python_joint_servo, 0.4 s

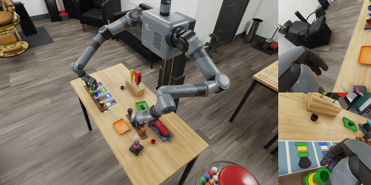R joints 44 47 -63 63 101 -79 -121, 509 -296 84, 8 -6 -100, -71 70 -10, 42, tips 17 17 123, 26 76 124, 6 76 124, -13 41 67. L joints -13 60 8 119 77 -65 -24, 470 371 288, 0 0 -100, -76 65 0, 58, tips 17 -10 124, 27 -84 125, 6 -85 125, -13 -40 66. Torso joints 835. Base. Camera 814 811 1064, -42 -59 -69, -82 57 1
right.servo_j([0.767, 0.817, -1.105, 1.105, 1.758, -1.381, -2.112])
right.gripper.move(0.042)
right.move_thumb(0.017, 0.017, 0.123)
right.move_index(0.026, 0.076, 0.124)
right.move_middle(0.006, 0.076, 0.124)
right.move_ring(-0.013, 0.041, 0.067)
left.servo_j([-0.219, 1.056, 0.134, 2.086, 1.338, -1.127, -0.417])
left.gripper.move(0.058)
left.move_thumb(0.017, -0.010, 0.124)
left.move_index(0.027, -0.084, 0.125)
left.move_middle(0.006, -0.085, 0.125)
left.move_ring(-0.013, -0.040, 0.066)
torso.move(0.835)
base.move(0.000, 0.000, 0.000)

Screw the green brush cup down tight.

right.servo_j([0.780, 0.803, -1.112, 1.089, 1.747, -1.405, -2.132])
right.move_middle(0.006, 0.077, 0.124)
left.servo_j([-0.217, 1.056, 0.133, 2.082, 1.340, -1.127, -0.419])
